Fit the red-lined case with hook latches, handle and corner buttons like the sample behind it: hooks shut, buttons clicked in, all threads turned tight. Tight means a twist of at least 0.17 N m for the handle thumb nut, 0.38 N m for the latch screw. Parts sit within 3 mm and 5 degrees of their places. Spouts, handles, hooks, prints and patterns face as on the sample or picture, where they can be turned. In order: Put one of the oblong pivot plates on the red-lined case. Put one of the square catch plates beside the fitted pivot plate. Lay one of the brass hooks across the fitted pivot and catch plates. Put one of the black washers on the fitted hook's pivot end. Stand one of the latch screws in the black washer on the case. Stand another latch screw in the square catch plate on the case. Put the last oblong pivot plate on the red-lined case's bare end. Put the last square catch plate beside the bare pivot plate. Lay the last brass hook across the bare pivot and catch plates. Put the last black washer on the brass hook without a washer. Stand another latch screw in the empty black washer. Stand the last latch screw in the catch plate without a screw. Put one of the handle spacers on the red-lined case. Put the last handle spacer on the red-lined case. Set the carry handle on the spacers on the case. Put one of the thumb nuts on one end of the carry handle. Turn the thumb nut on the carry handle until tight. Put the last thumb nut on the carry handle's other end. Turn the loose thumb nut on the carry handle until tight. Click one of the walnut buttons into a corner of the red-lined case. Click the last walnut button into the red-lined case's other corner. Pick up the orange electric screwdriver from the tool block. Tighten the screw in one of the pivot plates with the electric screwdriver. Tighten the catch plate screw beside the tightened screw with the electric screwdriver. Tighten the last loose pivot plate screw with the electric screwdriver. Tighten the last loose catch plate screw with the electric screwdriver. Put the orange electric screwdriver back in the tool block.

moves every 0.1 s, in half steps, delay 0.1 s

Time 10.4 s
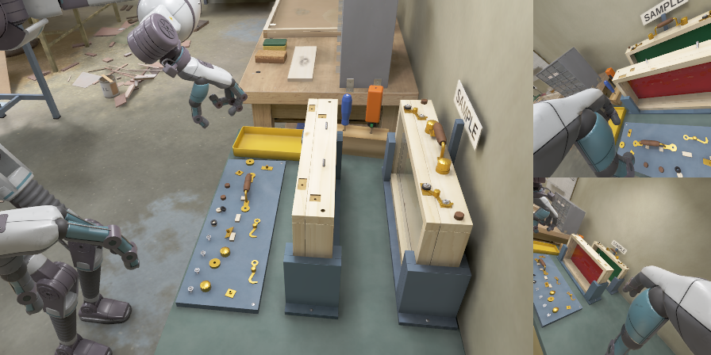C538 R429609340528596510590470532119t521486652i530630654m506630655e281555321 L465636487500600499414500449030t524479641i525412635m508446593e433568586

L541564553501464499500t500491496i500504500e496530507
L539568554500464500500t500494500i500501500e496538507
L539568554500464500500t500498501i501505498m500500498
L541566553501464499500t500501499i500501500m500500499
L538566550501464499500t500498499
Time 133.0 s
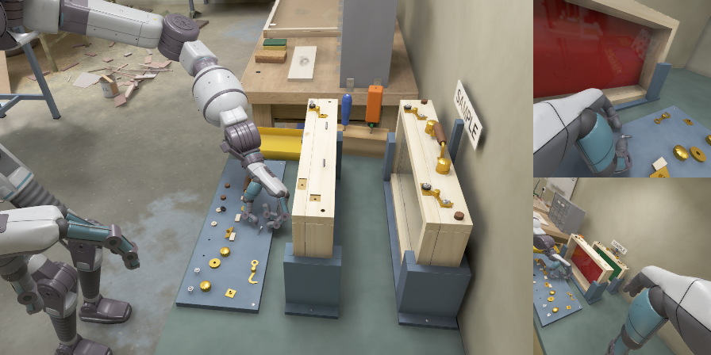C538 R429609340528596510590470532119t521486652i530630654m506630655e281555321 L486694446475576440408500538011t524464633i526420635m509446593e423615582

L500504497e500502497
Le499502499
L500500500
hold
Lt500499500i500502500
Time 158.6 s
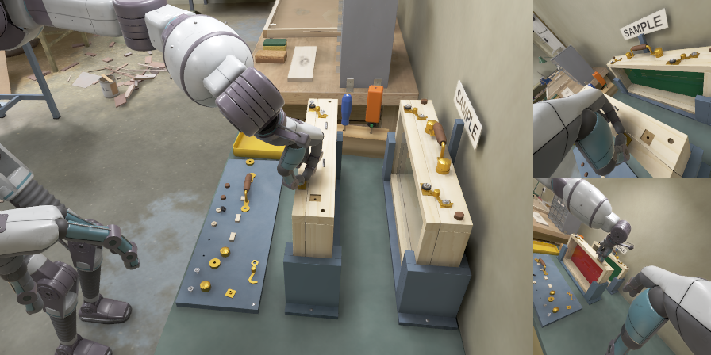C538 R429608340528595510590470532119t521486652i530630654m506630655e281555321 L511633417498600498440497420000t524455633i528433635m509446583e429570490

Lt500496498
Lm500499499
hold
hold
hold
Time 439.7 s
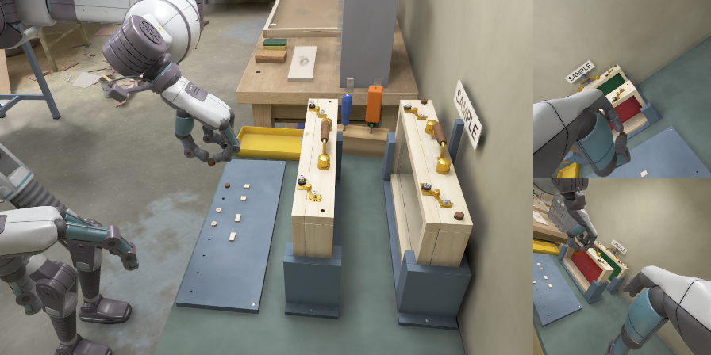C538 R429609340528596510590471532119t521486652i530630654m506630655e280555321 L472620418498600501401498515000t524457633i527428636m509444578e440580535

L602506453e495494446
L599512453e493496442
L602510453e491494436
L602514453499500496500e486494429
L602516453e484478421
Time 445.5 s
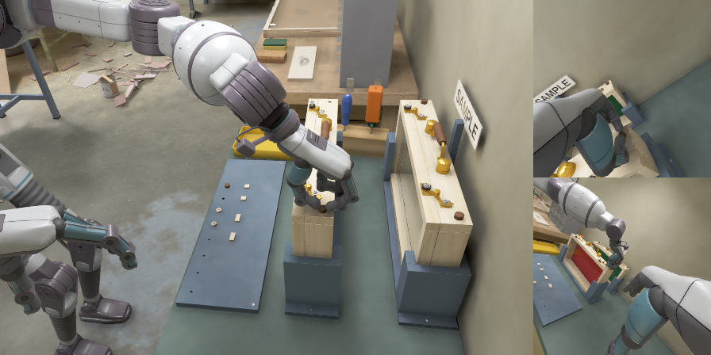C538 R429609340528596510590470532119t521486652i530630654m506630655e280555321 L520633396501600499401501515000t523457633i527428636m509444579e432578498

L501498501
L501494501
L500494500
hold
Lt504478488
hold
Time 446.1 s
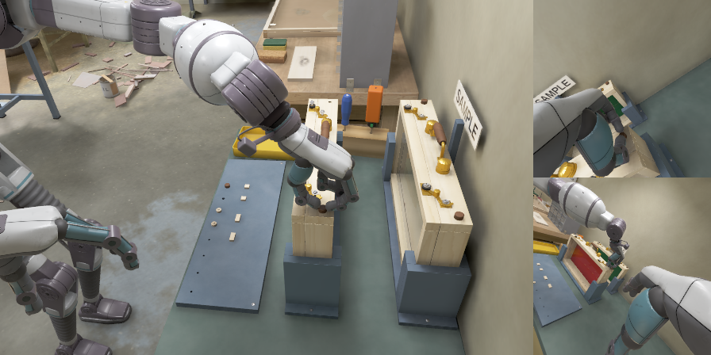C538 R429608340528595510590470532119t521486652i530630654m506630655e280555321 L520633396500600500401500515000t523456634i527428637m509444579e432578498

L499498501
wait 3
Lt504481489i504518488
Lt501492496i501508496
Lt500501500i500499500
hold
L500500500t500501500
Lt500502500i500497500m500500501
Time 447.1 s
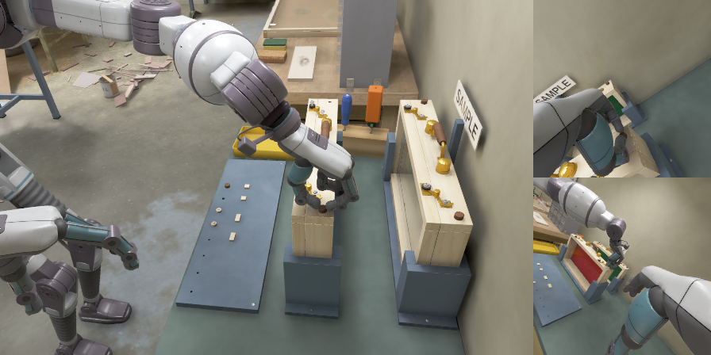C538 R429608340528595510590470532119t521486652i530630654m506630655e280555321 L520632396500600500401500515000t523457634i527428637m509444579e432578498

Lt501504499i500495499m500501507
Lt501504499i499495499m500502509
Lm500501509
Lm500500507
Li500500499
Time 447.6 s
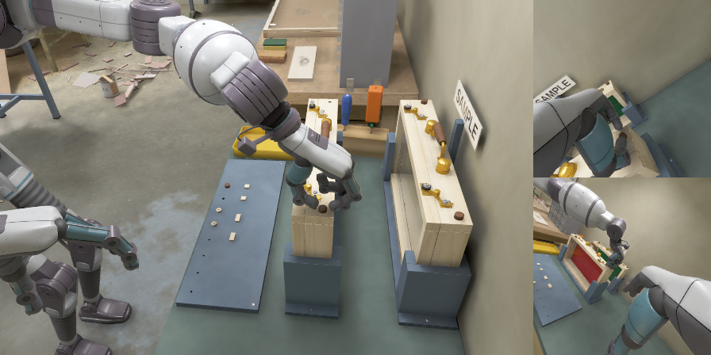C538 R429609340528596510590470532119t521486652i530630654m506630655e280555321 L520633396500600500401500515006t524461633i526422636m509446589e432578498

hold
Lt500499500m500500501
hold
Lm500500501
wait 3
L500498500
hold
hold
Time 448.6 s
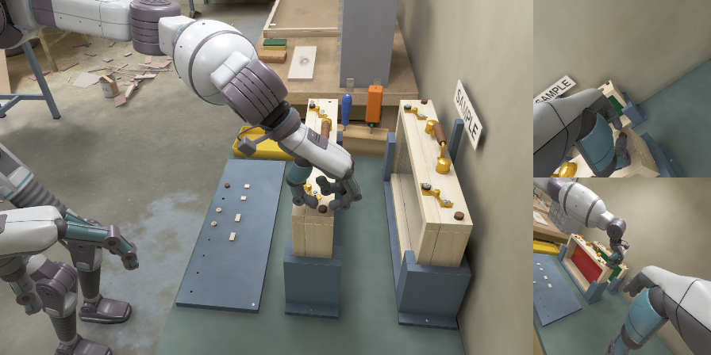C538 R429608340528596510590470532119t521486652i530630654m506630655e280555321 L520632396500600500401500515006t524461633i526422635m509446593e432578498

hold
L500490500t500501500i500499500
L500478500
L500466500
L497458503
L482452513e514460531
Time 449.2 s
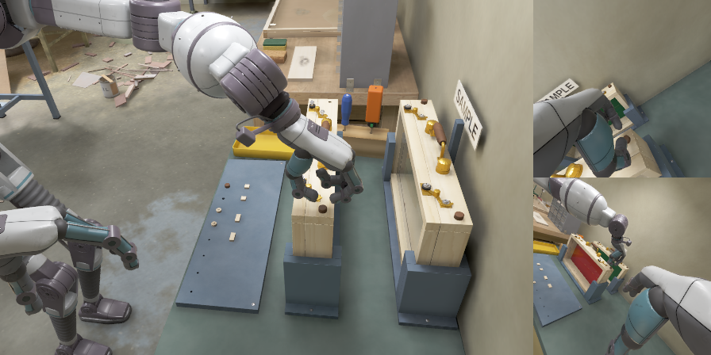C538 R429609340528596510590470532119t521486652i530630654m506630655e280555321 L519626396500600500401500515007t524461633i526422635m509446593e432575499

L462454524e524456558
L437464539e528472582
L416482549e526492592
L410488552e522496591
L409496553e516500582
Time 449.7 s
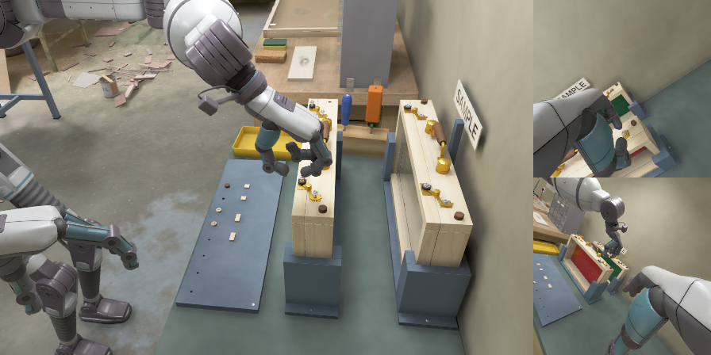C538 R429609340528595510590470532119t521486652i530630654m506630655e280555321 L500617407501600499401502515007t524462633i526421635m509446593e439568520

L408500552e512502575
L408496552e508498571
L406500553e505500565
L408496554e504500558
L408498554e502502557
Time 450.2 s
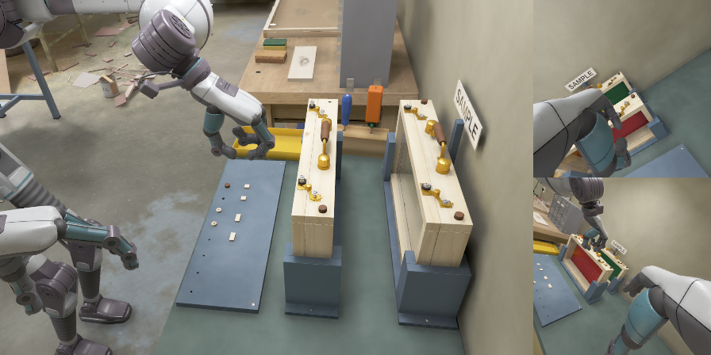C538 R429608340528595510590470532119t521486652i530630654m506630655e280555321 L477616420501600499401502515007t524462633i526421635m509446593e441568539

L410500554e501502552
L416506560e498504555
L423516567e497510562
L441530577e494518571
L460544584e489524578
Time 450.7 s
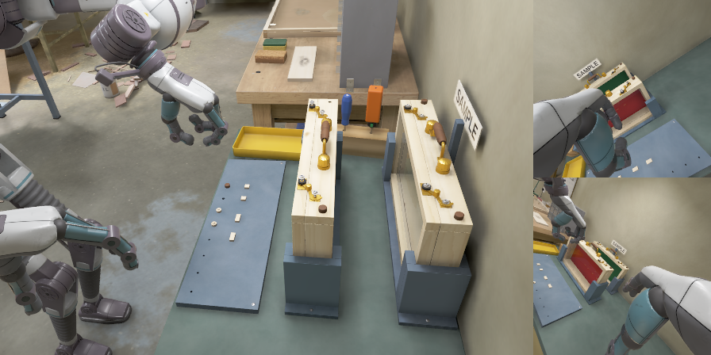C538 R429609340528595510590470532119t521486652i530630654m506630655e280555321 L455621439501600499401501515007t524462633i526421635m509446593e440571556

L482554588e485528585
L498562586e481532589
L508566585e477540587
L512564584e470548586
L513564582
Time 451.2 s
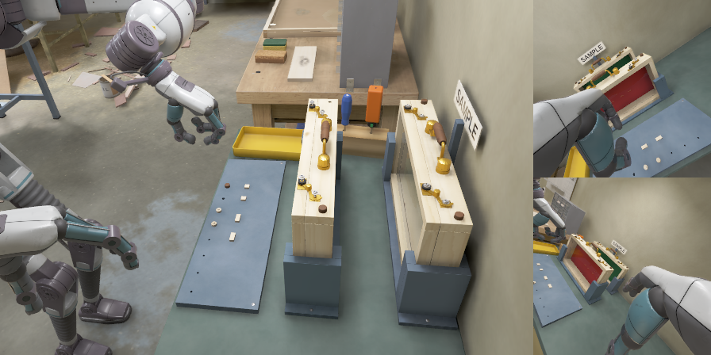C538 R429609340528595510590470532119t521486652i530630654m506630655e280555321 L455635460500600500401500515007t524462633i526421635m509446593e434581579

L513564582
L512566584
L513564582e460520579
L512564581e458514575
L512566578e456518572
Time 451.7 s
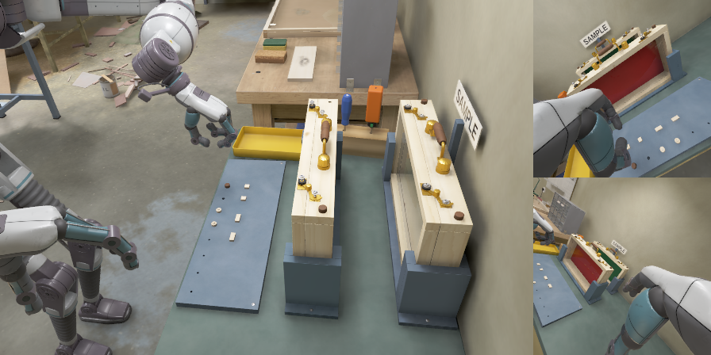C538 R429608340528595510590470532119t521486652i530630654m506630655e280555321 L458653482500600500401500515007t524462633i526421635m509446593e423588601

L512572575e456522563
L512580567e459526552
L507588547e469532534
L504596527e479538513
L501594513e487542498
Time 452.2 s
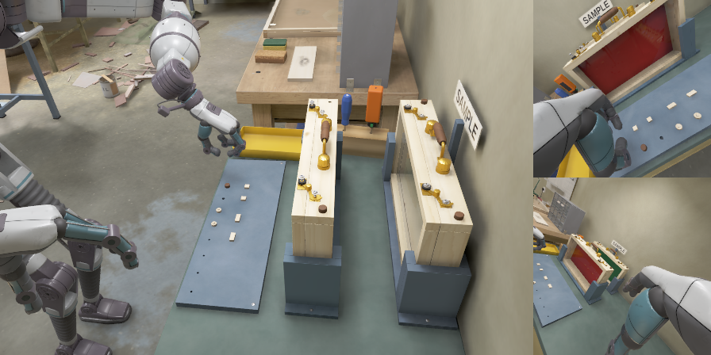C538 R429608340528596510590470532119t521486652i530630654m506630655e280555321 L461675497500600500401500515007t524462633i526421635m509446593e414596612

L500582503e494538491
L499562499
L499538499
L501516499
hold
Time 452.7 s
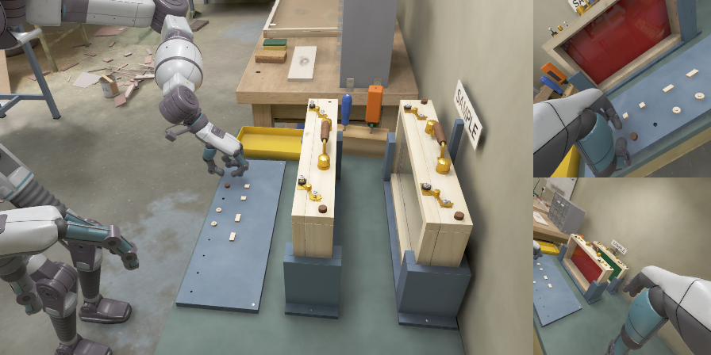C538 R429608340528596510590470532119t521486652i530630654m506630655e280555321 L461689497500600500401500515007t524462633i526421635m509446593e413603610

hold
hold
L499504490
L496508482
L496516479
L497520483
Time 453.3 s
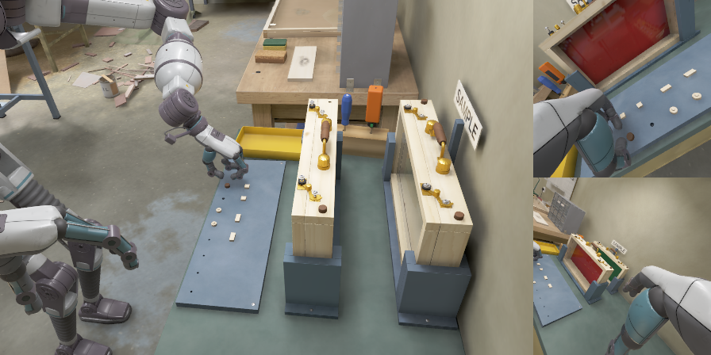C538 R429608340528596510590470532119t521486652i530630654m506630655e280555321 L460691495500600500401500515007t524462633i526421635m509446593e414605607

L497520489
L499516496
Le501498499
hold
hold
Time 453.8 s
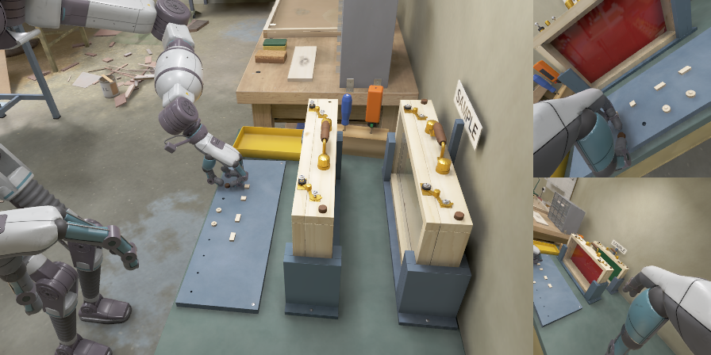C538 R429608340528596510590470532119t521486652i530630654m506630655e280555321 L460695493500600500401500515007t524462633i526421635m509446593e414606606

hold
Lt500498500i500501500
Lt500495500i500505500
hold
Lt500496500i500505500
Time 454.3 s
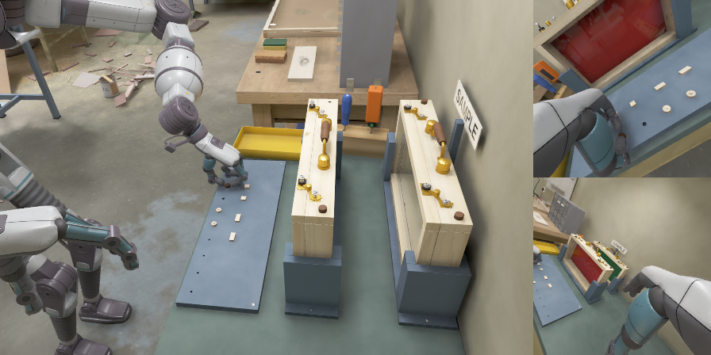C538 R429608340528596510590470532119t521486652i530630654m506630655e280555321 L460694493500600500401500515001t524458633i527425635m509446593e414606606

Lt500497500i500505500
Li500505500
Lt500501499i500501499
Lt501498498i501502498m500500498
Lt501496497i501504497m500501496
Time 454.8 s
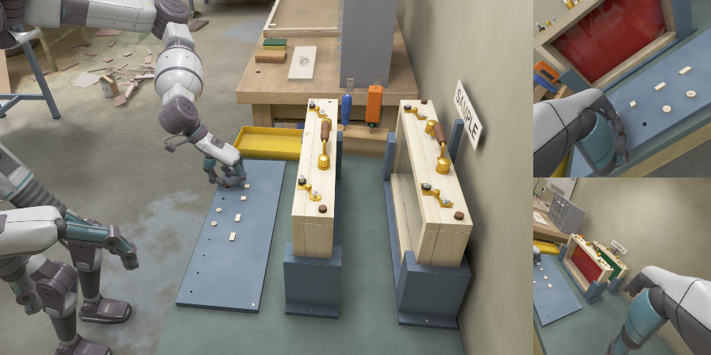C538 R429609340528596510590470532119t521486652i530630654m506630655e280555321 L460694493500600500401500515000t524458633i527428635m509446592e414606606

hold
Lt501494498i501505498m500500496
Lm500500496
Lm500500496
Lm500500496
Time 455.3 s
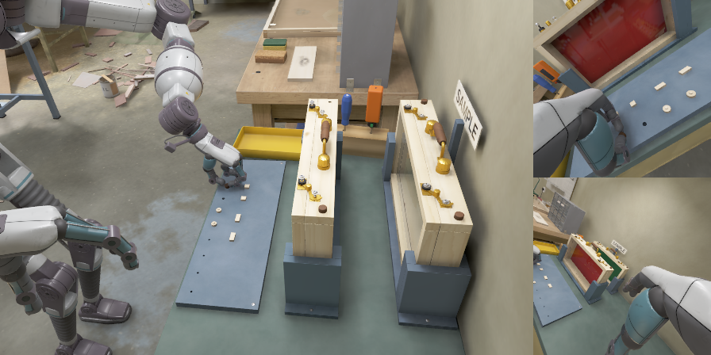C538 R429608340528596510590470532119t521486652i530630654m506630655e280555321 L460694493500600500401500515000t524457633i527428636m509447586e414606606

hold
Lm500500496
L500498500
L500494500
L500490500i501506497m500499498
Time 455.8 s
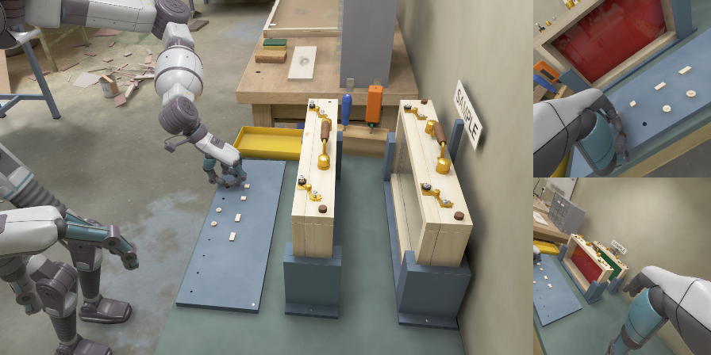C538 R429609340528596510590470532119t521486652i530630654m506630655e280555321 L460694493500600500401500515000t524457633i527428636m509446581e414606606

L500486500
L500480500
L500470500m500498499
L500448500e506472509
L500428500e507460510
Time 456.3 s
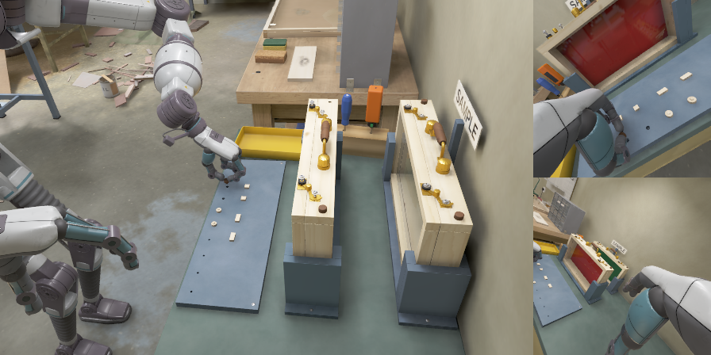C538 R429608340528596510590470532119t521486652i530630654m506630655e280555321 L460684493500600500401500515001t524457634i527428636m509444579e415603607

L500410503e506454514
L501402507e504452518
L501398513e501448521
L504398518e498446524
L505398523e493446527
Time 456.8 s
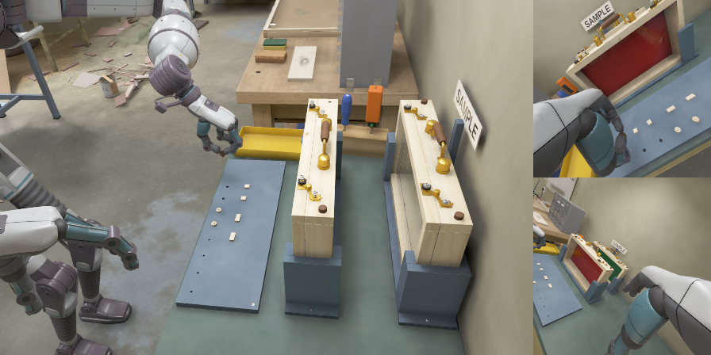C538 R429609340528596510590470532119t521486652i530630654m506630655e280555321 L461658496501600500401501515001t524457634i527428636m509444579e415589613

L504400524e491450525
L505396526e490446527
L507402527e488448525
L517400526e488448523
L528404523e491452517
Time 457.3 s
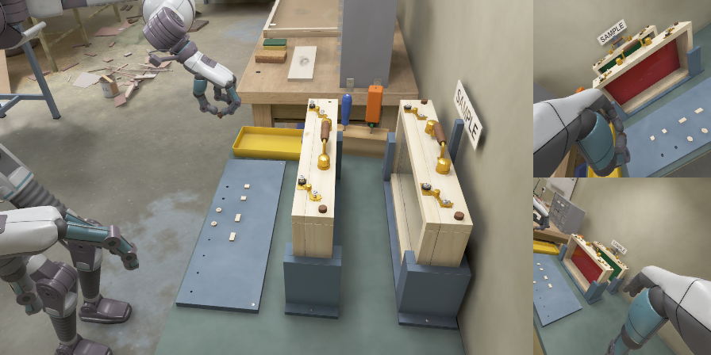C538 R429608340528595510590470532119t521486652i530630654m506630655e280555321 L462633502501600500401501515001t524457634i527428635m509444579e412575620

L549422519e499462504
L573438512e509472492
L592466502e519486479
L602488495e524496471
L606500494e527500465
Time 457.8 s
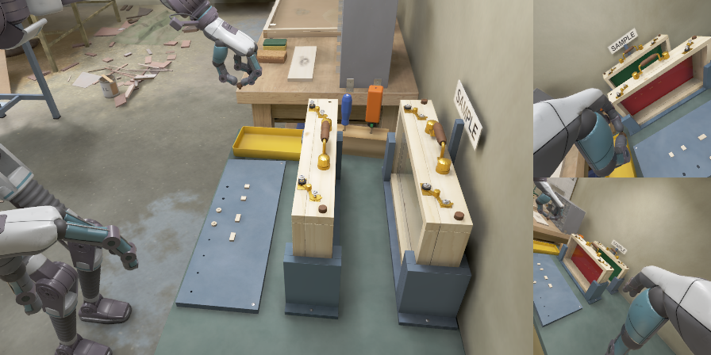C538 R429608340528596510590470532119t521486652i530630654m506630655e280555321 L485619505499600500401499515001t524457634i527428635m509444579e415569617

L605506492e529504461
L603510491e530506456
L603508491e530504454
L603512491e532506449
L603512491e532508447
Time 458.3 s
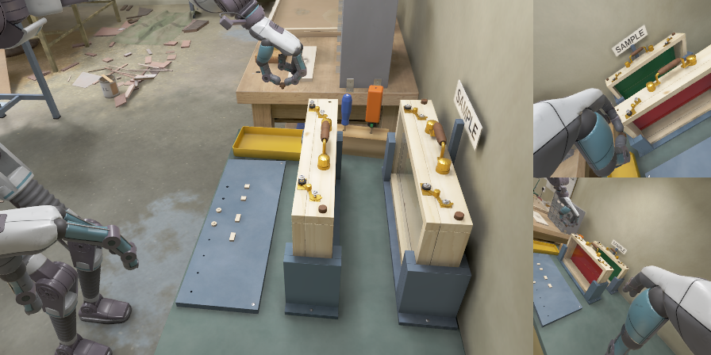C538 R429608340528596510590470532119t521486652i530630654m506630655e280554321 L510621503499600500401499515001t524457634i527428635m509444579e423570605

L603514491e532508444
L599518492e530510442
L581522494e524512451
L559526495e519512459
L534526497500500497500
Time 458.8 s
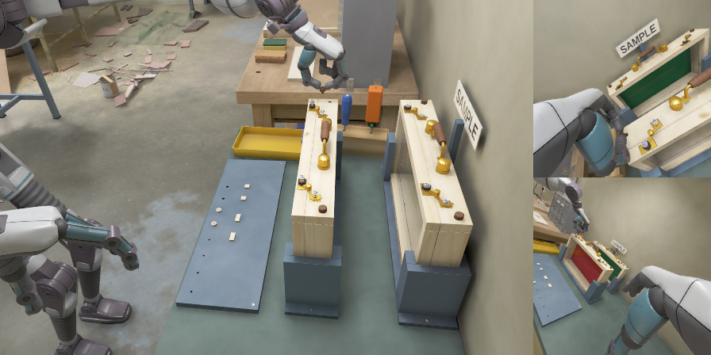C538 R429609340528596510590471532119t521486652i530630654m506630655e280555321 L533626501499600500401499515001t524457634i527428635m509444579e430572591

L516522499
L504518501
L500512500
hold
hold
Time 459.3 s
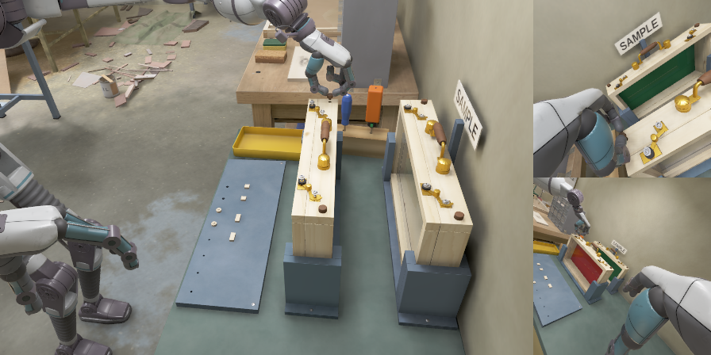C538 R429608340528596510590470532119t521486652i530630654m506630655e280554321 L535629501500600500401500515001t524457634i527428635m509444579e431574589

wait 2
L501502501
hold
L500504500
L500504500
L500504500
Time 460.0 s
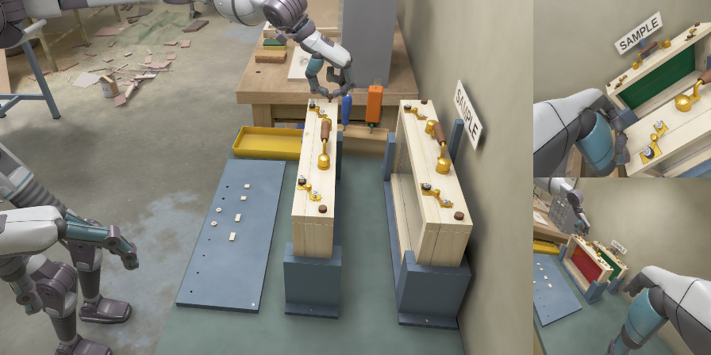C538 R429608340528596510590470532119t521486652i530630654m506630655e280554321 L536630501500600500401500515001t524457634i527428635m509444579e431574589

L500502500
L500502500
L500502500
L500502500
L500504500
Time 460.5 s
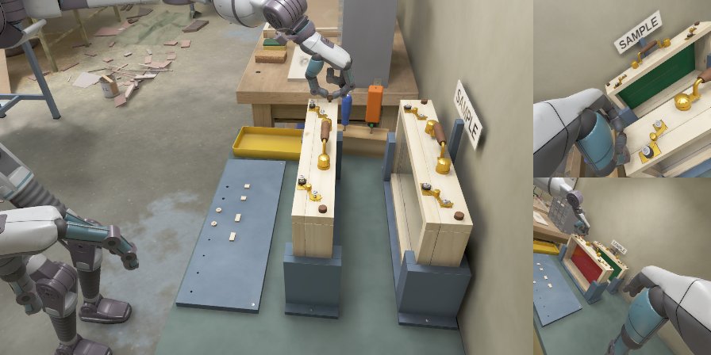C538 R429608340528596510590470532119t521486652i530630654m506630655e280554321 L536631501500600500401500515001t524457634i527428635m509444579e431575589

L500504500
L500504500
L500506500
L500508500
L500508500
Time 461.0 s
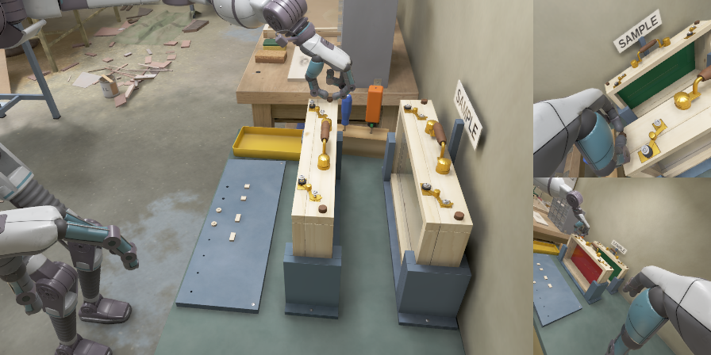C538 R429608340528596510590470532119t521486652i530630654m506630655e280554321 L535632501500600500401500515001t524457634i527428635m509444579e431576589

L500508500
L500500500
hold
hold
hold
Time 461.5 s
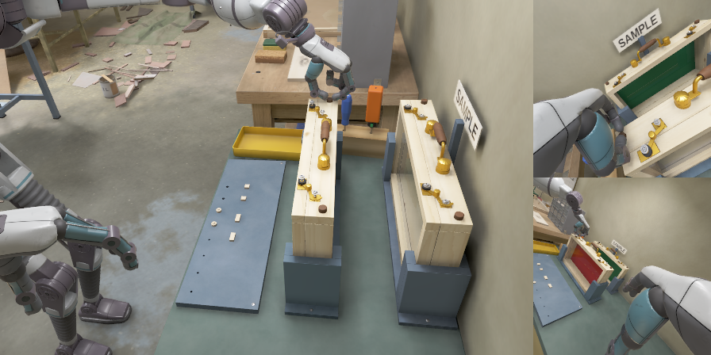C538 R429609340528596510590470532119t521486652i530630654m506630655e280554321 L536632501500600500401500515001t524457634i527428635m509444579e431576589

hold
hold
L500502500
L500504500t501489495i501510495m500501502
L500508500t503483491i503516491
L500510500t503480489i504519489m500501501
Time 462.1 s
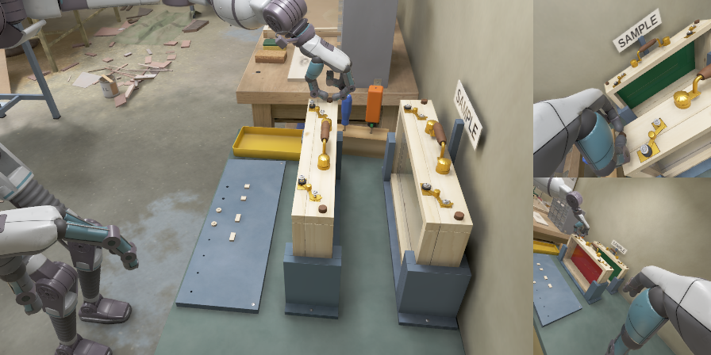C538 R429608340528595510590470532119t521486652i530630654m506630655e280554321 L536632501500600500401500515000t524457633i531428636m509445580e430576589

L500514500t503479488i502520488m500500499
L501518499t504479489
L500522500
L500526500
L500530500
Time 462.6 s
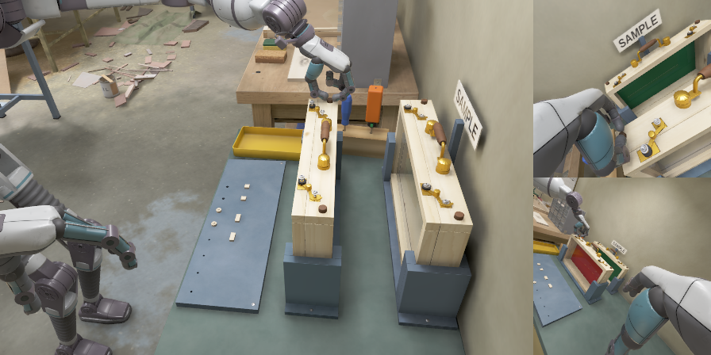C538 R429608340528595510590470532119t521486652i530630654m506630655e280554321 L536633501501600499401501515000t524457633i529428636m509445579e430577589

L500534500
L501538499
hold
L500532500
L500524500
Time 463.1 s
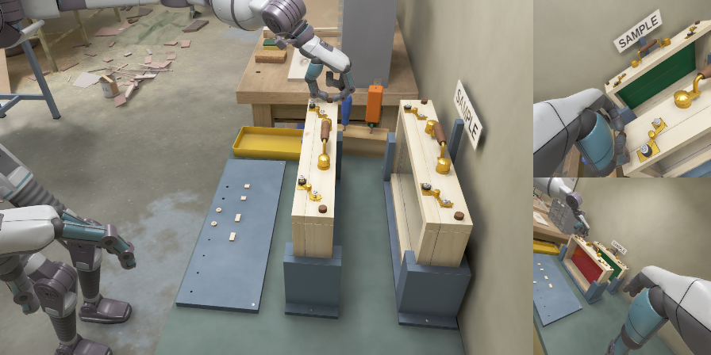C538 R428608340528595510590470532119t521486652i530630654m506630655e280554321 L536633501501600499401501515000t524457633i529428635m509445579e430577589

L500514500
L499506499
L500500497
L500494497
hold
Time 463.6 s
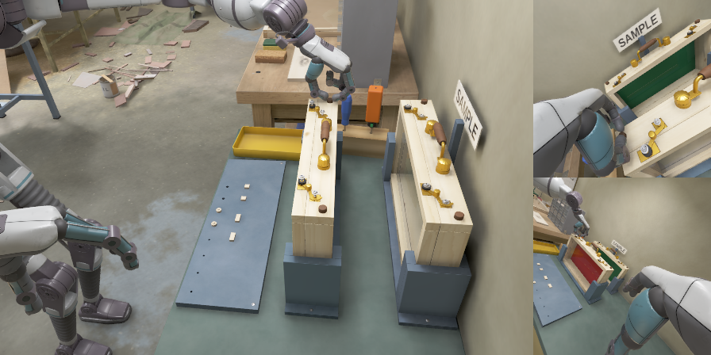C538 R429608340528596510590470532119t521486652i530630654m506630655e280555321 L536632501500600500401500515000t524457634i529428636m509445579e430577589

hold
hold
L500500500
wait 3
Lt502487493i501513493
Lt500498499i500502499
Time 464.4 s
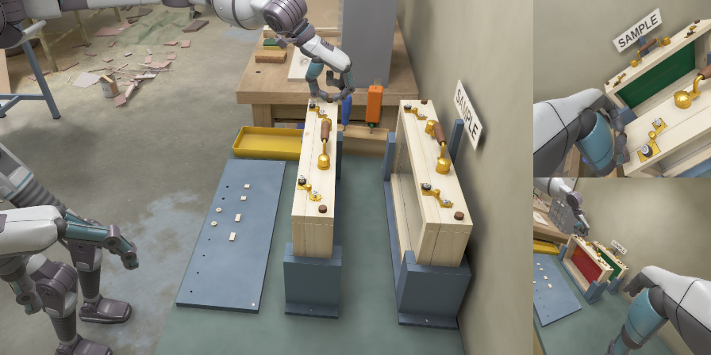C538 R429608340528595510590470532119t521486652i530630654m506630655e280554321 L536632501500600500401500515000t524457634i529428636m509445579e430577589

Lt500501500i500499500
L499500499
Lt500502500i500498500
Lt500502500i499497500m500500502
Lt500504499i498495499m500501507
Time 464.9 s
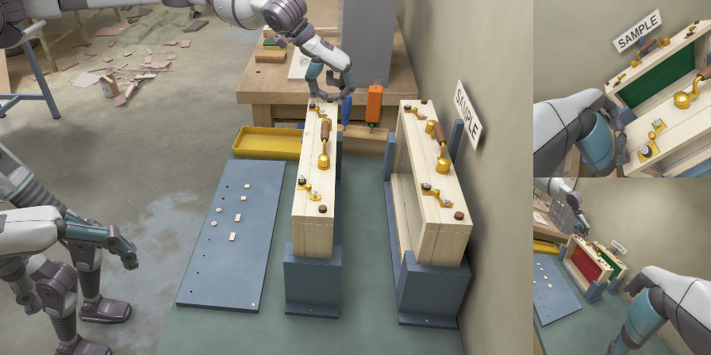C538 R429608340528595510590470532119t521486652i530630654m506630655e280554321 L535632501500600500401500515002t524458634i529426636m509445580e430577589

Lm500502509
Li498498499m500501509
Lm500500506
Lm500499504
hold
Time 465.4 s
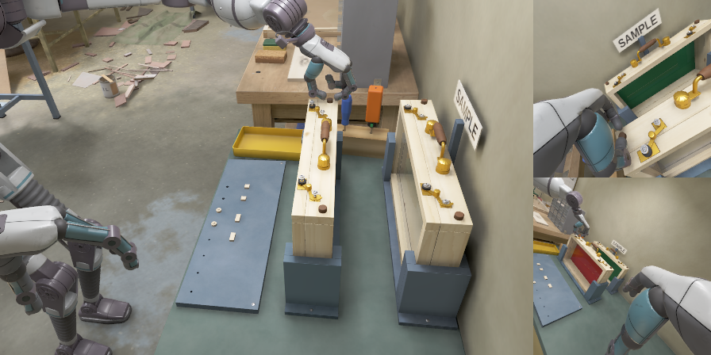C538 R429608340528596510590470532119t521486652i530630654m506630655e280554321 L535632501500600500401500515007t524462633i526423635m509446592e430577589

Lt500499500
hold
Lm500500501
L500496500
L500488500
L500476500
L500468500
L506458503
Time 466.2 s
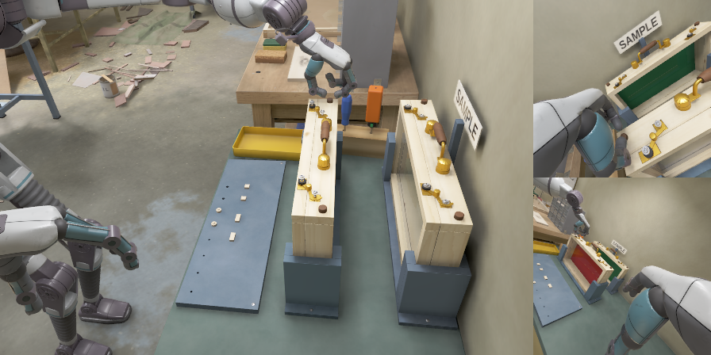C538 R429608340528596510590470532119t521486652i530630654m506630655e280554321 L535629501500600500401500515006t524461633i526423635m509446593e431575590

L513444510500502500500
L528444523500506500500
L551464543500510500500e506480494
L572486559500512500500e507488487
L580498564500512500500
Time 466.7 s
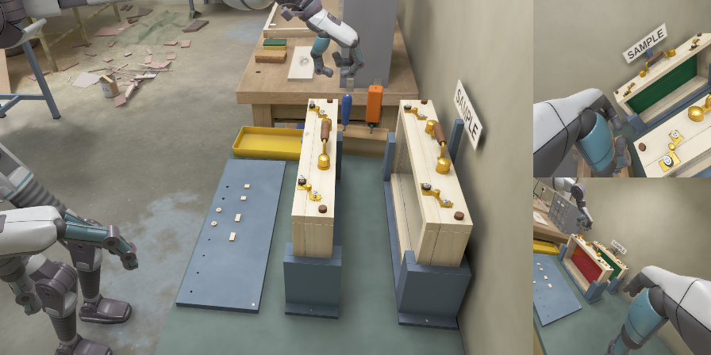C538 R429609340528596510590470532119t521486652i530630654m506630655e280555321 L543617508500600500402500520006t524461633i526423635m509446593e432570588

L581502566500512500500
L579504566500514500500
L577508562499514499500
L572518559500512497500
L563534550501510499500
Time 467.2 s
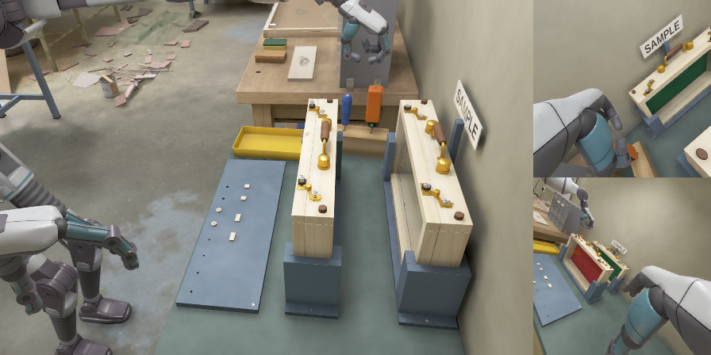C538 R429608340528596510590470532119t521486652i530630654m506630655e280555321 L565618526499600499405499532006t524461633i526423635m509446593e436572575

L542558534501506499500
L522578517
L508574509
L503550503
L500524500
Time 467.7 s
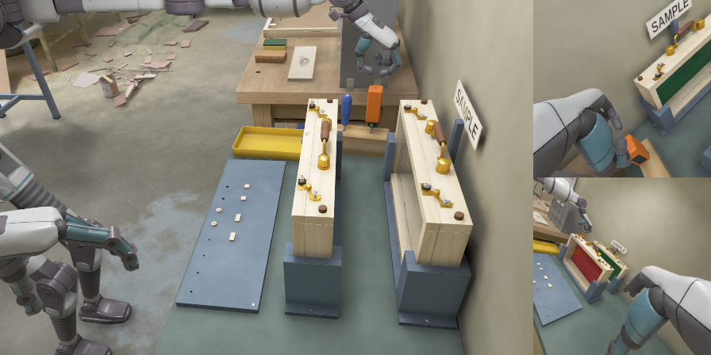C538 R429609340528596510590470532119t521486652i530630654m506630655e280555321 L572634532499600500407500536006t524461633i526423635m509446593e438578564

hold
L500498497
hold
hold
hold
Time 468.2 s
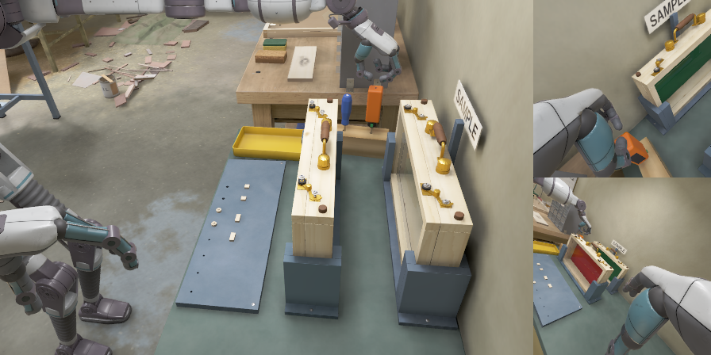C538 R429609340528596510590470532119t521486652i530630654m506630655e280555321 L572636532500600500407500536006t524461633i526423635m509446593e438579564

Lt500502502i500498503m500500501
Lt501511512i499486514m499498516
Lt501529520i500466520m498485541
Lt501540517i502455513m497449556
Lt499536508i505464503m498436542
Lt497524500m499447519
